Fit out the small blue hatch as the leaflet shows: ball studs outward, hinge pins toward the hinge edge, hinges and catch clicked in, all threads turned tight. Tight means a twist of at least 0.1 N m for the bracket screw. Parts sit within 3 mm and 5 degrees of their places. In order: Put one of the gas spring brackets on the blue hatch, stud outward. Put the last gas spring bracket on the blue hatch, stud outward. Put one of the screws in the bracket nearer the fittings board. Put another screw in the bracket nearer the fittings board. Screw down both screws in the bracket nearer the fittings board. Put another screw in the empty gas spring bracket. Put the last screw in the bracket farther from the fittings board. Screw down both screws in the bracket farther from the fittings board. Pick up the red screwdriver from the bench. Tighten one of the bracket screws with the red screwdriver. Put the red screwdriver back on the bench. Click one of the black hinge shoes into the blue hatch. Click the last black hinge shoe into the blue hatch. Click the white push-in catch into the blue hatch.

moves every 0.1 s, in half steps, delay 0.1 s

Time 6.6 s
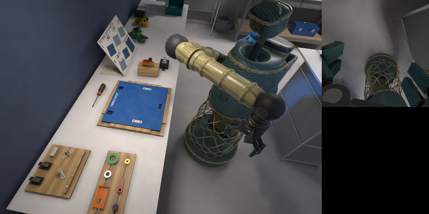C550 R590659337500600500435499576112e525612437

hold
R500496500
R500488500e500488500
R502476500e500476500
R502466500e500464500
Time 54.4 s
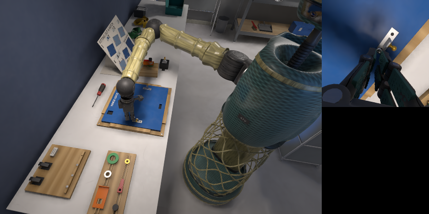C550 R466703398500600500516500401010e497629513

R501514494
R500508498
R502506500
R502506500500506500500
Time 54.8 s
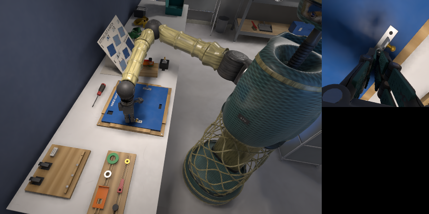C550 R466706397500600500516500401010e496630512

R502504504500528500500
R503502510500554500500
R505502515500576500500
R506502517500590500500
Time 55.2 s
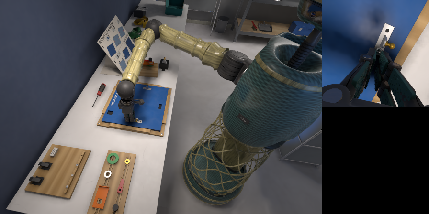C550 R466706399500600500487500401010e497630513

R511502515500596500500
R513502513500590500500
R509496507500556498500e507508511
R504492502500520498500
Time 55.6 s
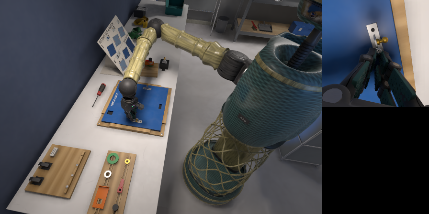C550 R468706402499600500430499429010e499630516

hold
hold
R502494498500502500510
R502498498500500500509
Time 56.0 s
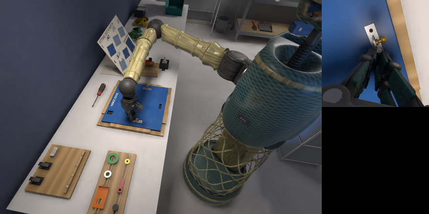C550 R468706402500600500427500432010e500631517

hold
hold
hold
hold
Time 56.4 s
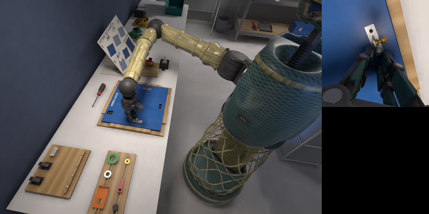C550 R468706402500600500427500431019e500631516

hold
R500488500
R500472500
R502448500
R500430496500500500517
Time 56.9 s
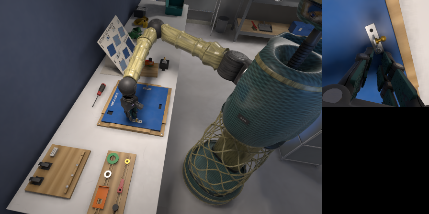C550 R468704402500600500427500431019e500630517

R493432485500498500500
R481442470500492500500
R461464446500486500500
R443484422500480500500e445484424
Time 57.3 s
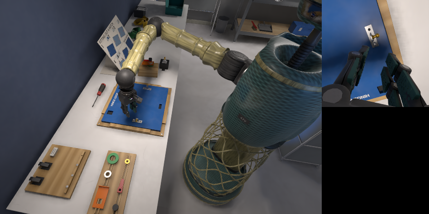C550 R465688398500600499430499428036e496625511

R435496407502476500500
R431500401500474500500
R429500399500474500500
R429500399500474502500e450492393
